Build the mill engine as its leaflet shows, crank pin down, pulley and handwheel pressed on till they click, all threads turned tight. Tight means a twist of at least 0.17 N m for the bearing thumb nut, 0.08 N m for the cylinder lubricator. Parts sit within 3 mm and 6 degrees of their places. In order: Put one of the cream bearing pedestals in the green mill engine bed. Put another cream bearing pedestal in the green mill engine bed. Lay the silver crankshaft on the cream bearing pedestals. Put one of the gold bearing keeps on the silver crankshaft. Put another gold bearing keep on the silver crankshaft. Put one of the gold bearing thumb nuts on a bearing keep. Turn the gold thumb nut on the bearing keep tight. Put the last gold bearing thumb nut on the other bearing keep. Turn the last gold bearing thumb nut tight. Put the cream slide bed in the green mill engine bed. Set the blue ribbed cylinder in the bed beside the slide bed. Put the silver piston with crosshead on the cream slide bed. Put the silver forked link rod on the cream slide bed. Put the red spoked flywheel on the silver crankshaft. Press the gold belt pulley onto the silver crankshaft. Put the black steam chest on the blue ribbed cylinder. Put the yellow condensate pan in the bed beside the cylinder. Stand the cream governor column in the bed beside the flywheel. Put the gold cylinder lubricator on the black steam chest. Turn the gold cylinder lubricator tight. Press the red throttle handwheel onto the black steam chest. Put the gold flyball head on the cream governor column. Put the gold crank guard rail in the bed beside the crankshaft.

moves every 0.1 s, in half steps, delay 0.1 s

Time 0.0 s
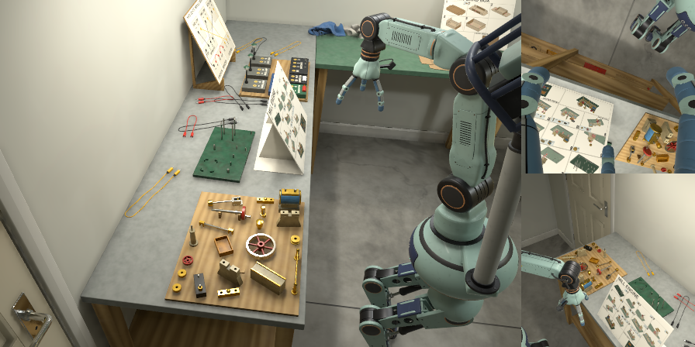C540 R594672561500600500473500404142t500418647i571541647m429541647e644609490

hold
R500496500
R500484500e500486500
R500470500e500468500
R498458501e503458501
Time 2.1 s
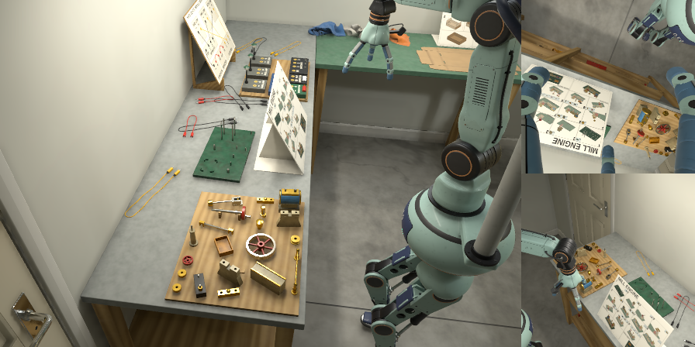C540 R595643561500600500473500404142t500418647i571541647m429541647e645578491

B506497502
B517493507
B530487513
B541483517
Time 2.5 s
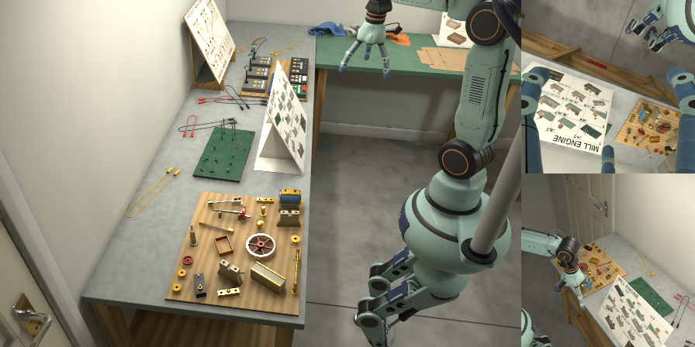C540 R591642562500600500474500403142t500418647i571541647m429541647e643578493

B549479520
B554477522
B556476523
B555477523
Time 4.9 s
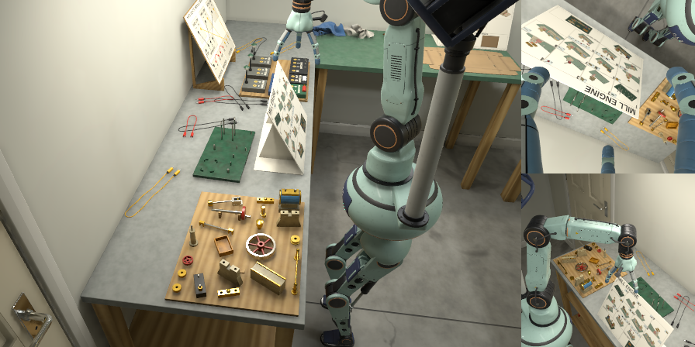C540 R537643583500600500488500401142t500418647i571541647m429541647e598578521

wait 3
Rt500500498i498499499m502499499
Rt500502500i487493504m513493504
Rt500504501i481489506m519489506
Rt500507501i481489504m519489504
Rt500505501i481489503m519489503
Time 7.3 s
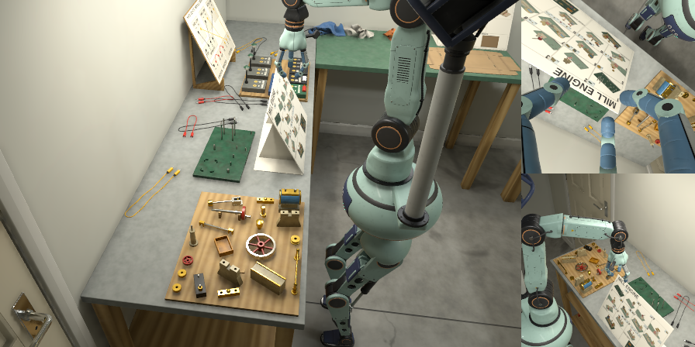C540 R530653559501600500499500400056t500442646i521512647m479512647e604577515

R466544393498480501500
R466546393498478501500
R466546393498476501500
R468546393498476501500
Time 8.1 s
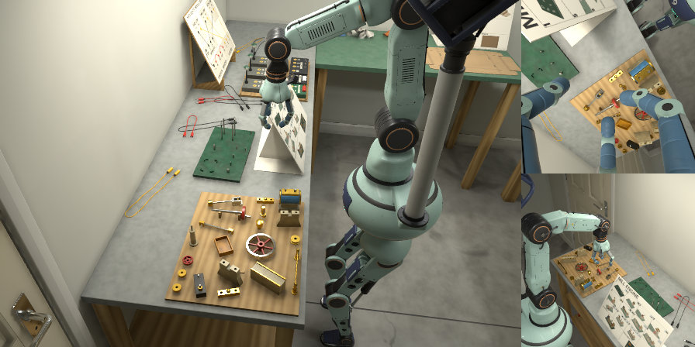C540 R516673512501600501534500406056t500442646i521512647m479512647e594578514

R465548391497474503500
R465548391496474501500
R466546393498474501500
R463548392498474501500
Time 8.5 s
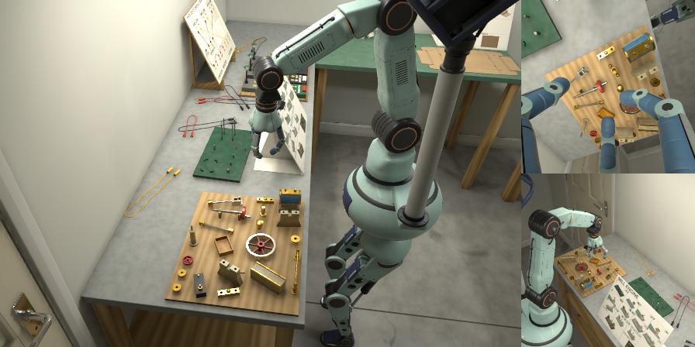C540 R509684488501600501552500415056t500442646i521512647m479512647e581582508

R465548391498476501500
R466548393498476501500
R466550393498476501500
R464550394496478501500
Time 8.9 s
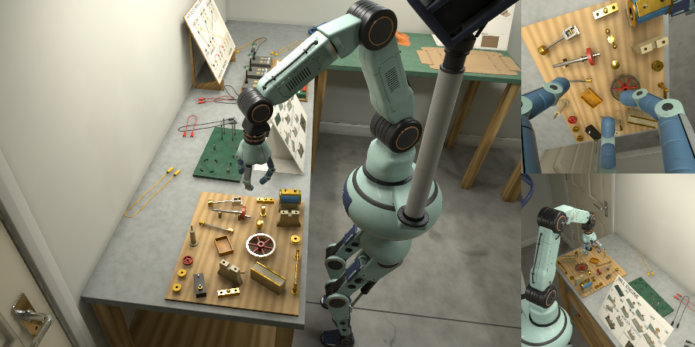C540 R503693468501600501565500424056t500442646i521512647m479512647e571587499

R464550394497480503500
R466550395499480502500
R469550399498482501500
R469548407498486501500
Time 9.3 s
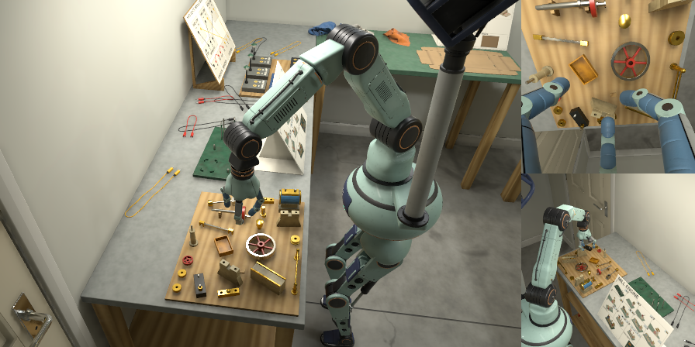C540 R495703445500600501577500436056t500442646i521512647m479512647e559598485

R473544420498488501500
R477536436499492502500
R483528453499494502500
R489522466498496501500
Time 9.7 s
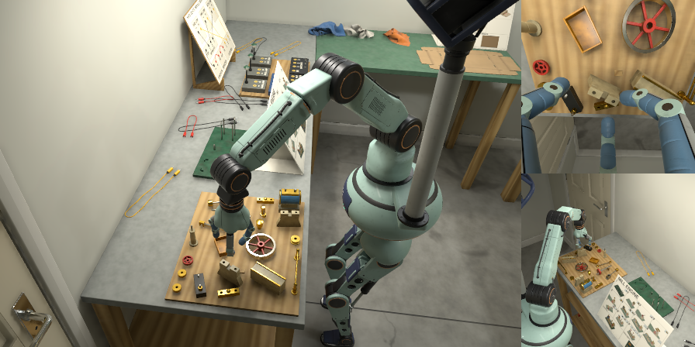C540 R490713427501600501582500443056t500442646i521512647m479512647e551611474

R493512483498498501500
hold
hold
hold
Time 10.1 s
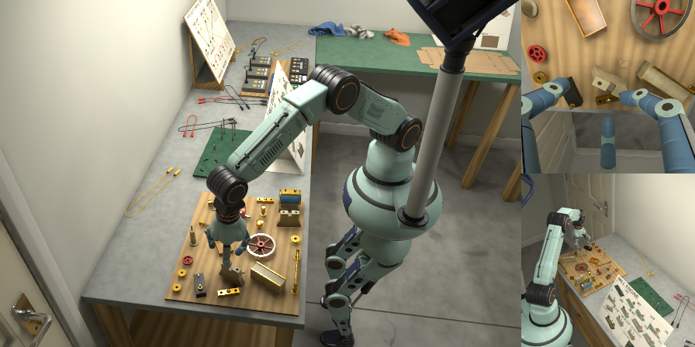C540 R488716422500600500583500445056t500442646i521512647m479512647e550615471

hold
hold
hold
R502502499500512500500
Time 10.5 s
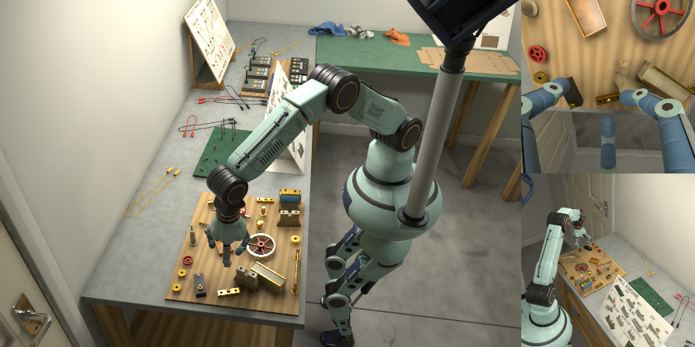C540 R488716422500600500583500445056t500442646i521512647m479512647e550615471

R504502499500524500500
R506502498500536500500
R508502498500546500500
R508502498500558500500
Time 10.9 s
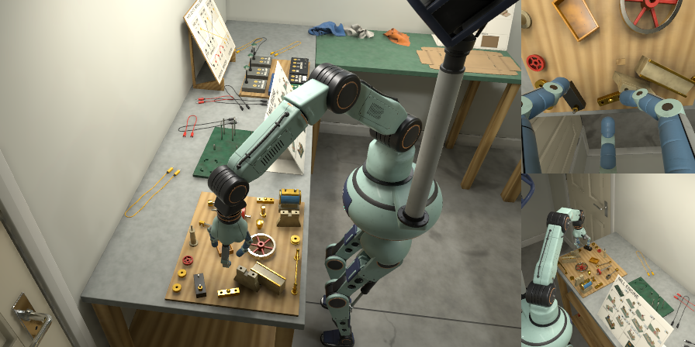C540 R489716422500600500573500432056t500442646i521512647m479512647e550614471

R508502498500566500500
R508504500500572500500
R506504500499574498500
R506502498498574499500
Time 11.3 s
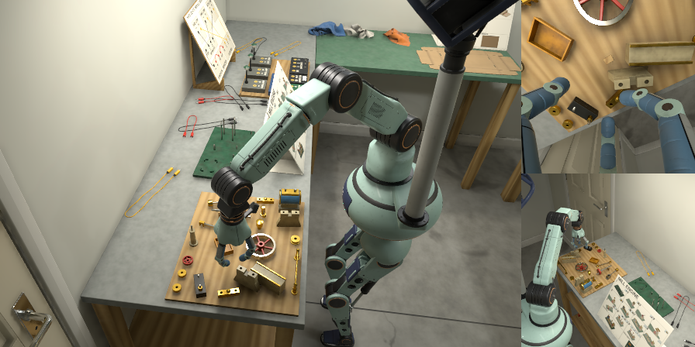C540 R491717422500600500532500405056t500442646i521512647m479512647e551614471

R506502498498574501500
R508502498500576500500
R508502498500574500500
R506502498500574500500
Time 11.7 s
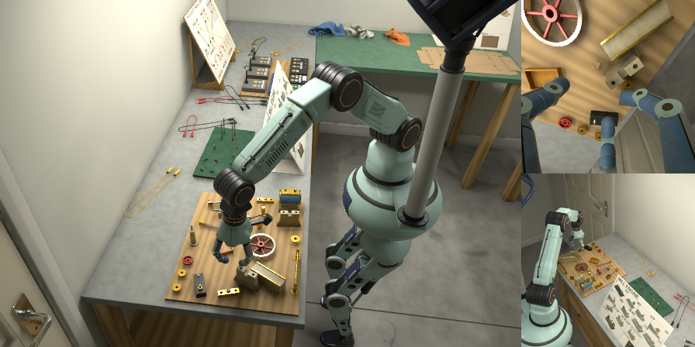C540 R492717422500600500476500403056t500442646i521512647m479512647e551613471

R506502498499574498500
R506502498499576498500
R506504498500574500500
R508504498500574500500
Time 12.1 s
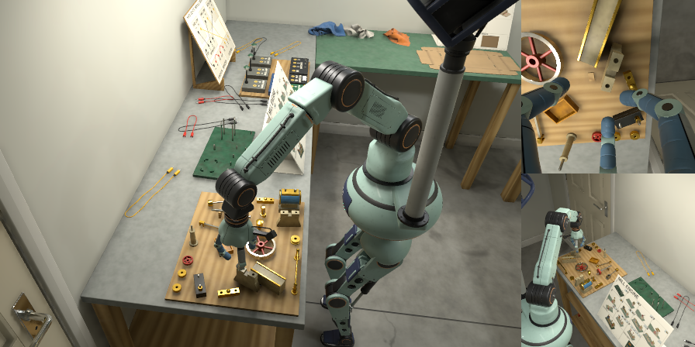C540 R494718421500600500427500432056t500442646i521512647m479512647e552613470

R508502500500576500500
R506502500500574500500
R506504498500576500500
R508504498498572501500
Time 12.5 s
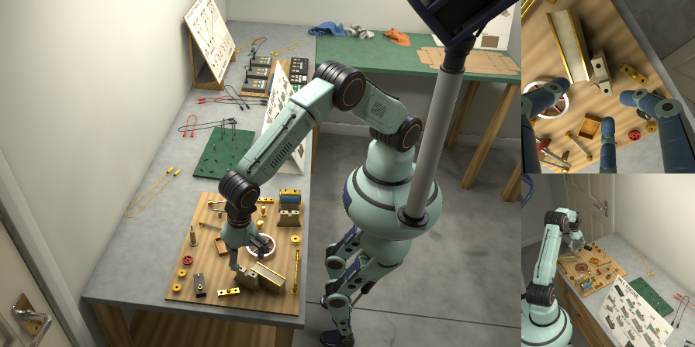C540 R495718421500600500402500482056t500442646i521512647m479512647e553612470

R508504500498566501500
R506504500500558500500
R506504498500548500500
R504504499500536500500
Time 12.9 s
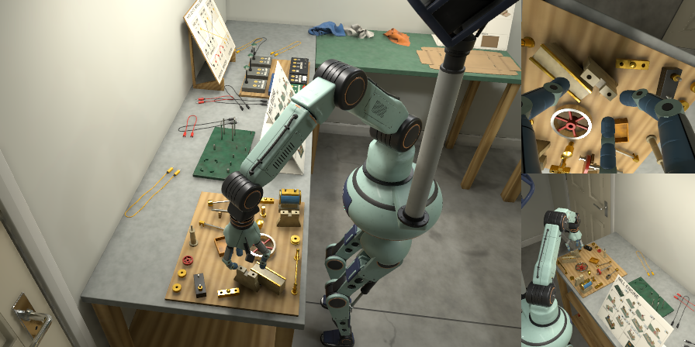C540 R497719421500600500405500532056t500442646i521512647m479512647e553612470

R502504499500524500500
R502502499500514500500
hold
hold
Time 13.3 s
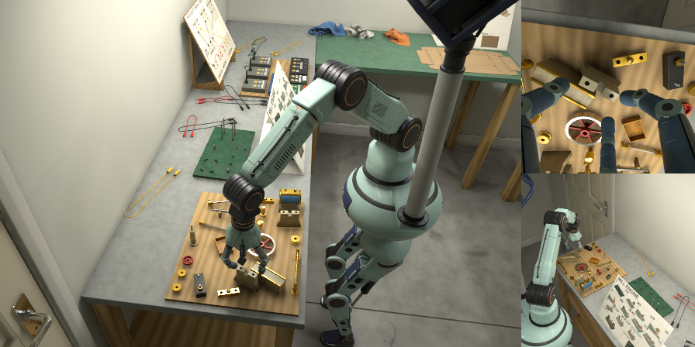C540 R498720421500600500414500550056t500442646i521512647m479512647e553612470

hold
R500514500499498498500
R500528500
R498536501
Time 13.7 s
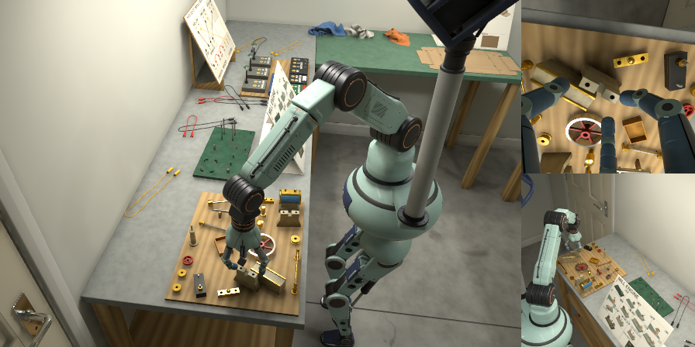C540 R498723421500600500413500550056t500442646i521512647m479512647e552613469

R500536500
R500532500
R500524500
hold
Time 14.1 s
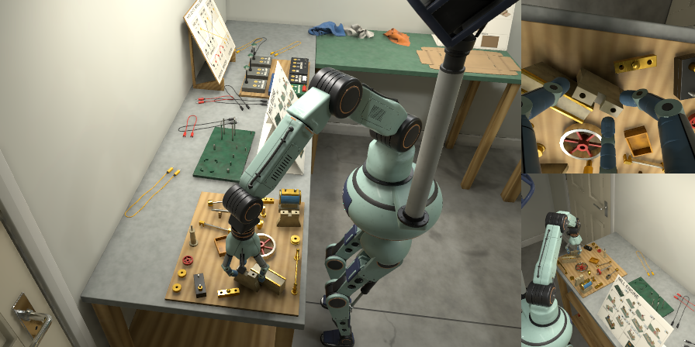C540 R498729421501600500413500550056t500442646i521512647m479512647e551616468

R500504500
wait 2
Rt500507500i496498500m504498500
hold
Rt500506500i496498500m504498500
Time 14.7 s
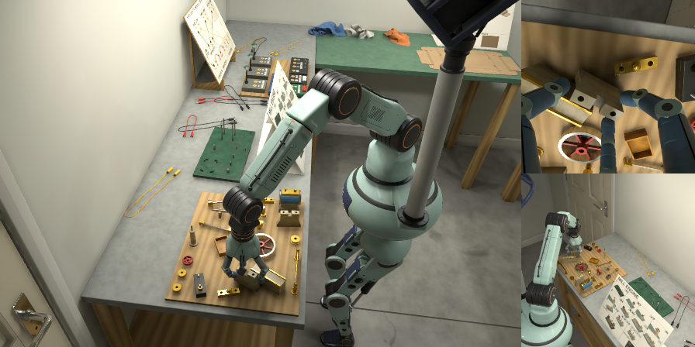C540 R498730421500600500413500550053t500443646i521512647m480512647e550617468

Rt500505500i495497500m505497500
Rt500505500
Rt500500501i495497500m505497500
Rt500498500i499500500m505497500
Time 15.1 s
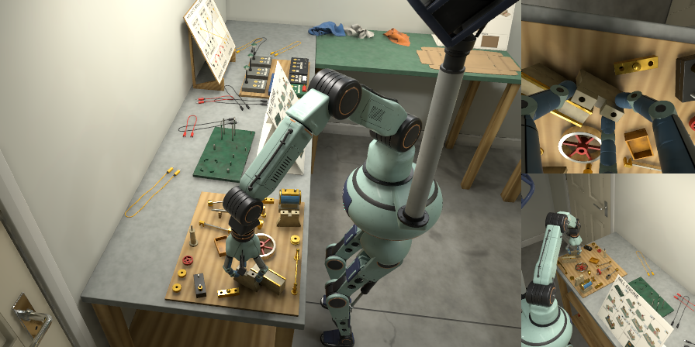C540 R498730421500600500413500550040t500451647i515509647m485509647e550617468

Rt500504500i496498498m504498498
Rt500510499i490495495m509495495
Rt500514498i485492491m513493491
Rm514493492
Rt500509498i486493492
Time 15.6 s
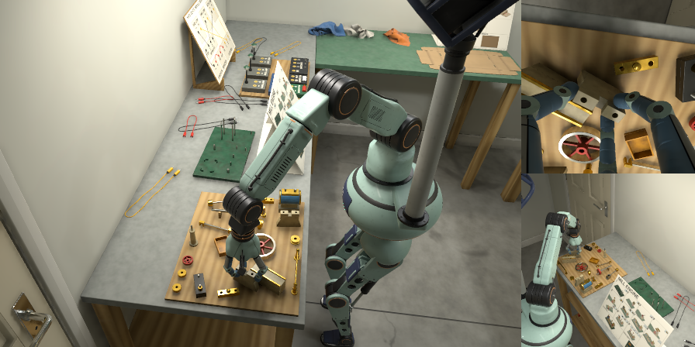C540 R498730421500600500413500550035t500454647i514507646m487506646e550617468

Rm514495493
Rt500508499i486494493
Rm514496493
R500496500
R496480501500498500500
R489462505500496500500i485495492m514496493
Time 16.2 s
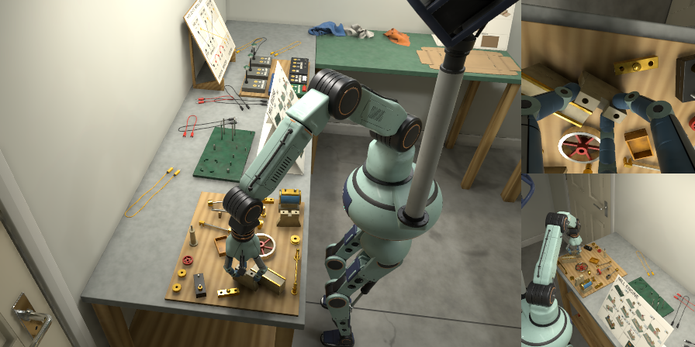C540 R498730421500600500413500550034t500455646i514507646m487506646e551616468

R478444512500492500500
R468430521500488500500
R460420535500482500500
R453414550500478500500
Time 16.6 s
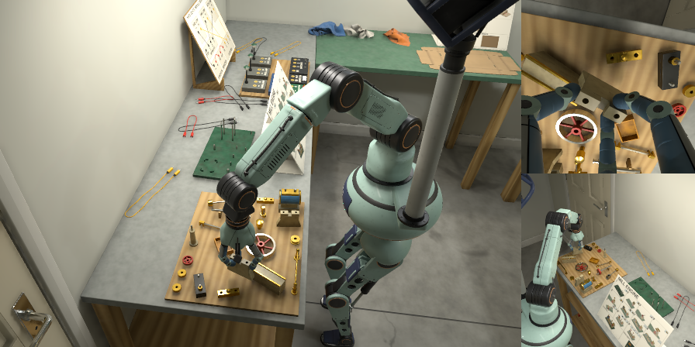C540 R493719423500600500410500544034t500455646i514507646m487506646e551613471

R451414567500474500500i484496492m514497493
R454418583500470500500
R459428596502466499500
R463442603502466499500
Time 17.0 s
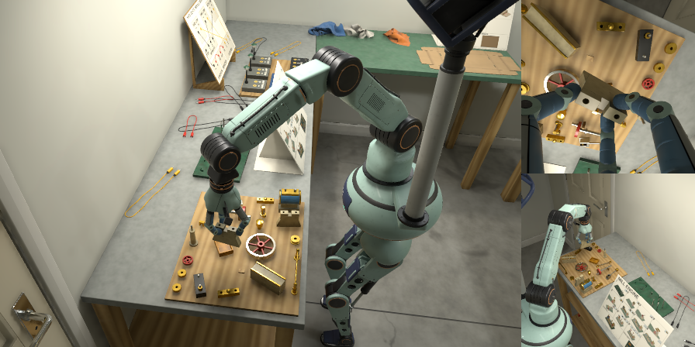C540 R483700437500600499403500526034t500456646i513508646m487507646e552606481

R469454610502464499500m515498493
R472462615502462499500
R478470620500460500500i485495493
R482480621501460502500t500506499
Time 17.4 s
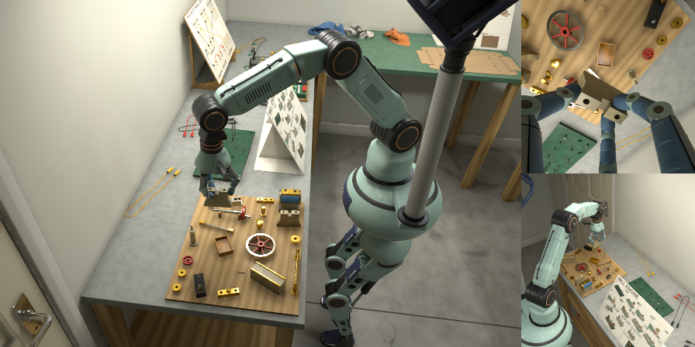C540 R475689461501600500400500498034t500456646i513508646m487507646e552601493

R485486622502458501500
R487490621502458499500i484495492m515497493
R489496623502458499500
R491500624502456499500
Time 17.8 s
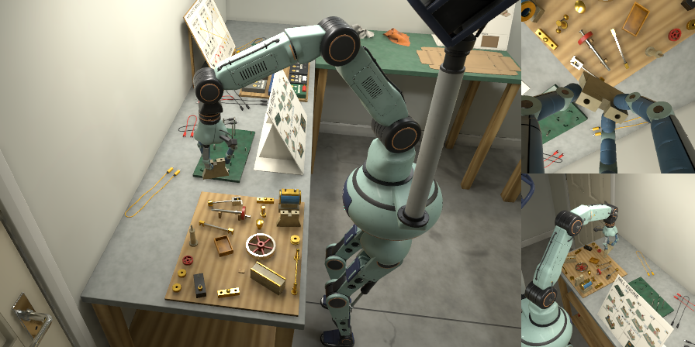C540 R472686488500600499406500467034t500457646i514509647m487508646e553598504

R493504624502456499500
R494508626502458501500t500505499m515498493
R494512626502458501500
R497512623502458499500i484496492
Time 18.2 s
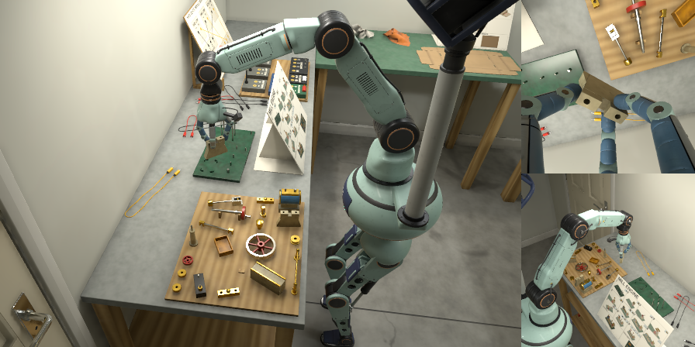C540 R470687515500600499421500439034t500457646i514509647m487508646e553598515

R498514625502460499500m514498494
R499518622502462501500
R500520624502462501500
R502522624502464499500m515497493
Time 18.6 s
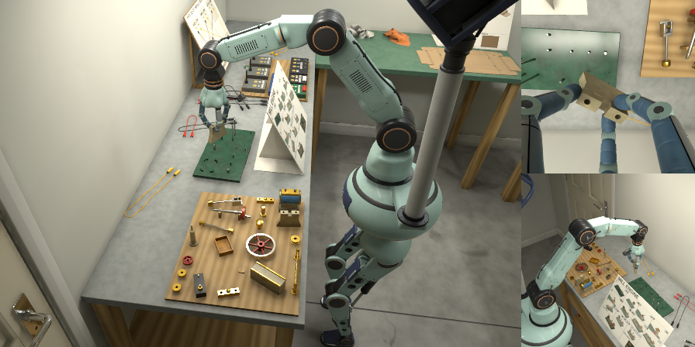C540 R469690543500600499443499418034t500457646i513509647m487508646e550601526

R501522622502466499500i484495492
R501524620502468499500t500504499
R500524618502472501500
R500524610502476501500i484496492
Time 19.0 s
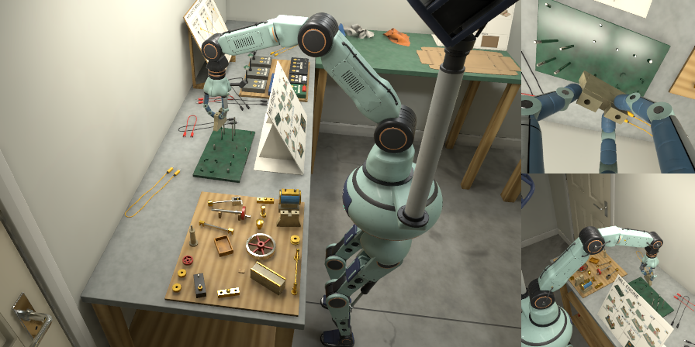C540 R469696569501600499467500406034t500457646i513509647m487508646e546608538

R500520593501480502500
R500516577500486500500
R499510558502490499500m515498493
R496506540502494501500
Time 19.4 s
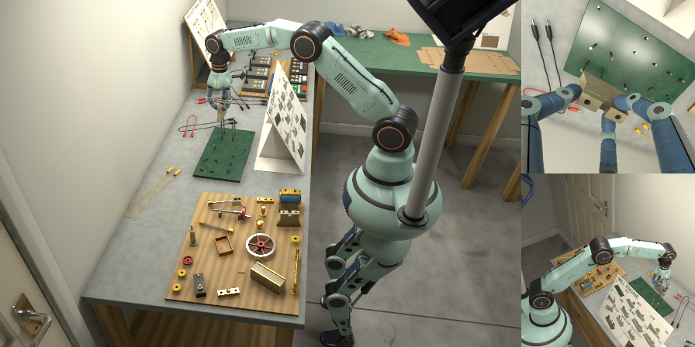C540 R469700591500600499482499402034t500457646i513510647m487508647e543618550

R497504521
hold
hold
hold
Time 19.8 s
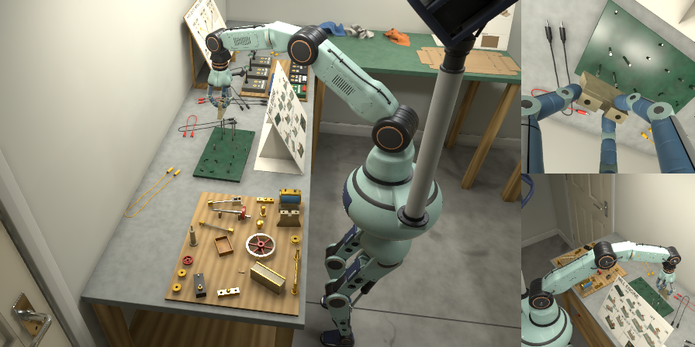C540 R469702596500600500484500401034t500457646i513510647m487509647e542622553

hold
R500498500500498500500
R499502498
R501508498498496499500
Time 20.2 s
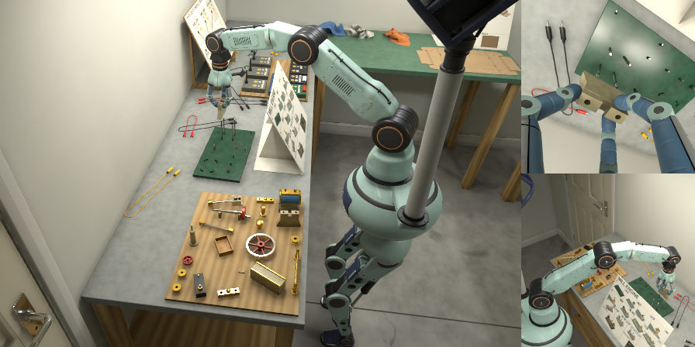C540 R469701596500600500485500401034t500457646i513510647m487509647e542622553

R501510496
R501508498498496499500
R501504498
hold
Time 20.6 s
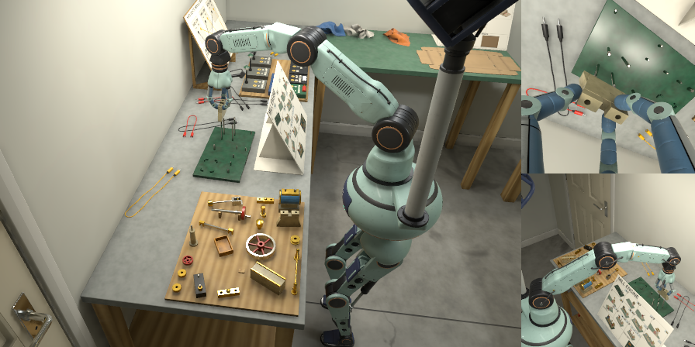C540 R469703596501600498488498401034t500457646i513510647m487509647e542623553

R500504500
R500508500
R500510500
R500510500
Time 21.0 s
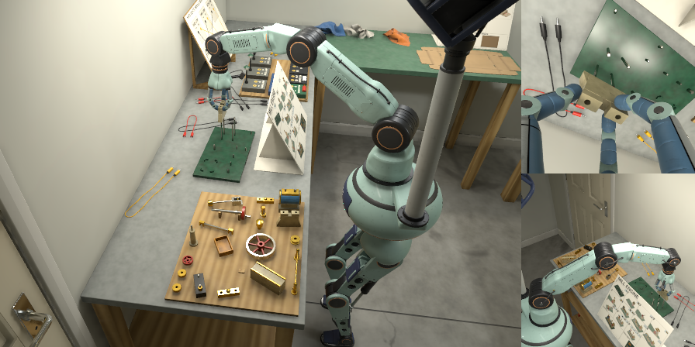C540 R469705596501600498488498401034t500457646i513510647m487509647e541623553

R500510500
R500510500
R500510500
R500510500
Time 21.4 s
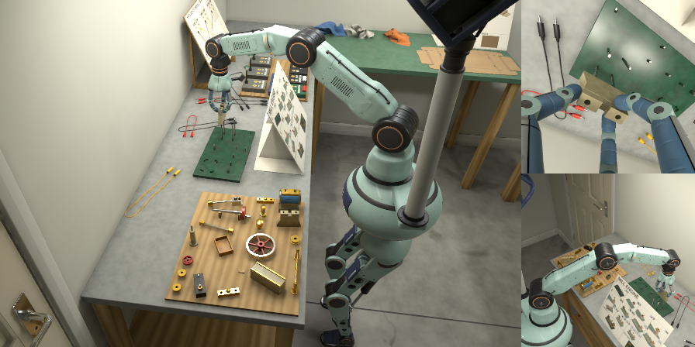C540 R469707596501600498488498401034t500457646i513510647m487509647e541624554

R500510500
R500510500i484495492
R500508500
R500508500
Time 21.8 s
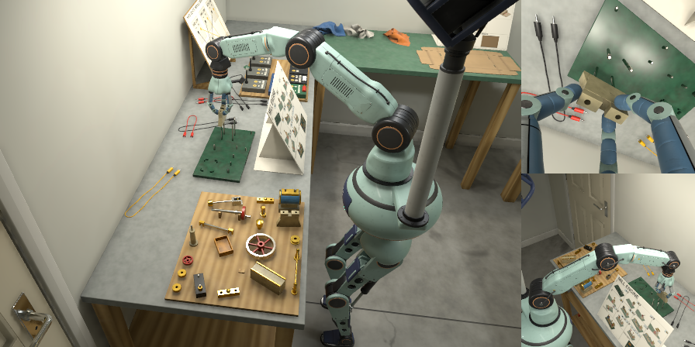C540 R469710596501600498488498401034t500457646i513510647m487509647e541625554

R500510500
R500512500m516498493
R500510500
R500510500m515498493
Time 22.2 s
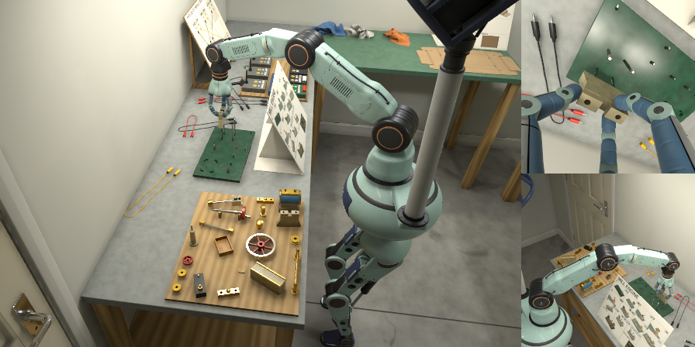C540 R469712596501600498488498401034t500457646i513510647m487509647e540626554

R500510500
R500510500
R500508500
R500508500
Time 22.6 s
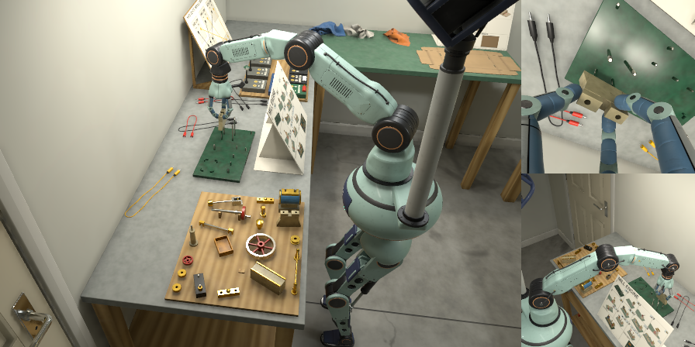C540 R469714596501600498488498401034t500457646i513510647m487509647e540627554

R500510500
R500510500
R500510500
R500510500
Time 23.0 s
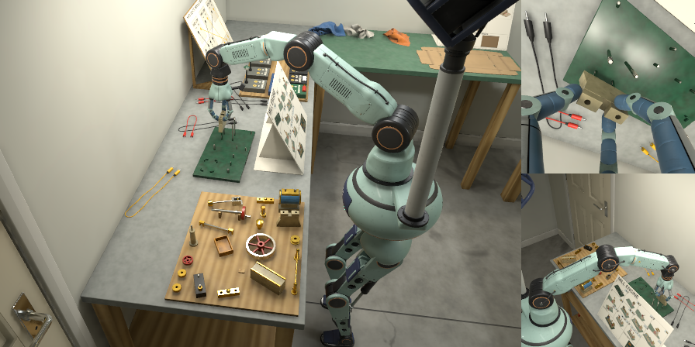C540 R469717596501600498488498401034t500457646i513510647m487509647e539627554

R500510500
R500510500
R500510500
R500510500
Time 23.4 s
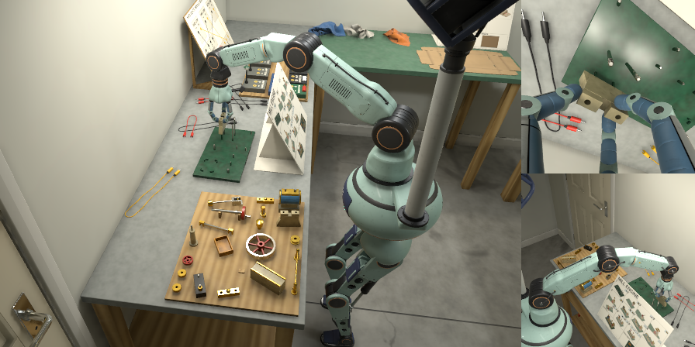C540 R469719596501600498488498401034t500457646i513510647m487509647e539628555

R500510500m516498493
R500510500
R500510500
R500508500
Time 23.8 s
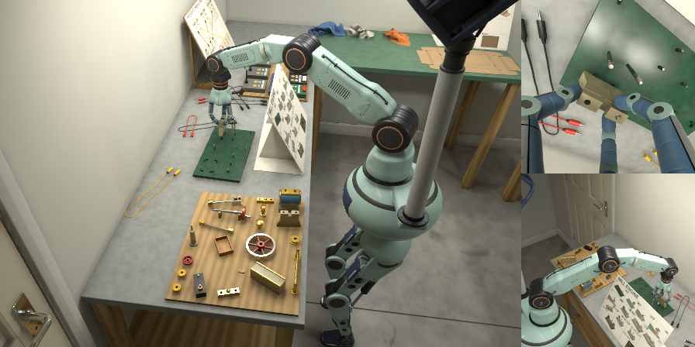C540 R469722596501600498488498401034t500457646i513510647m487509647e539629555

R500510500
R500510500
R500510500
R500510500
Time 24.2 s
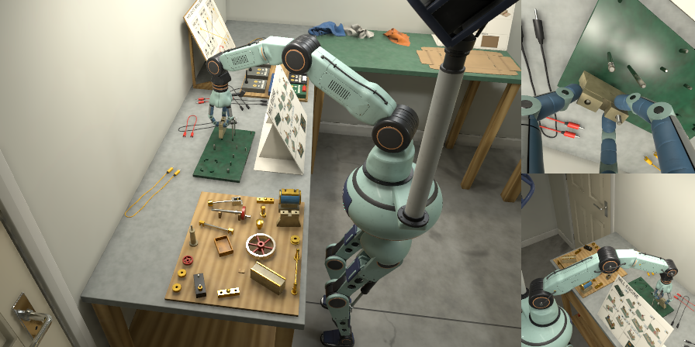C540 R469724596501600498488498401034t500457646i513510647m487509647e538630555

R500510500
R500510500
R500510500
R500510500
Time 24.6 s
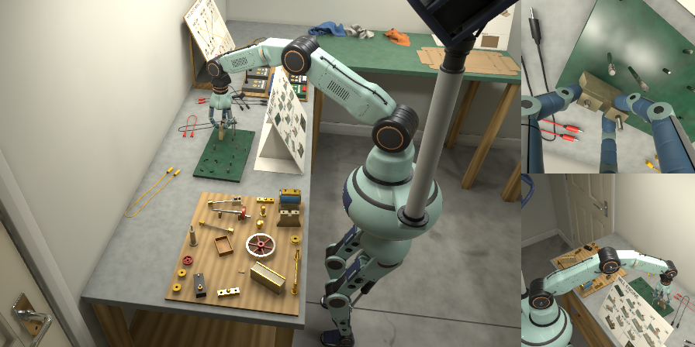C540 R469726596501600498488498401034t500457646i513510647m487509647e538631555

R500510500
R500510500
hold
hold
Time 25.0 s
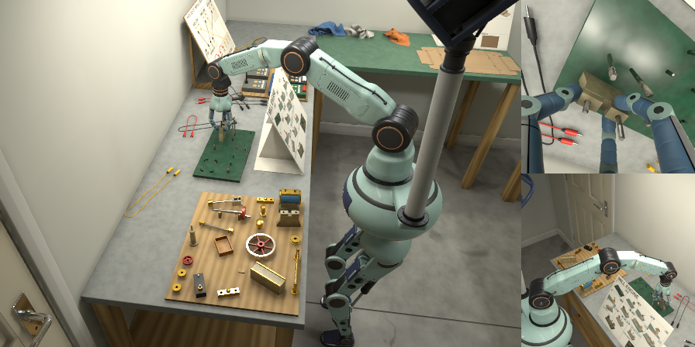C540 R469729596501600498488498401034t500457646i513510647m487509647e537632556

Rt500489501i503502500m497502500
hold
Rt500489500
Rt500494499i503502499m497502499
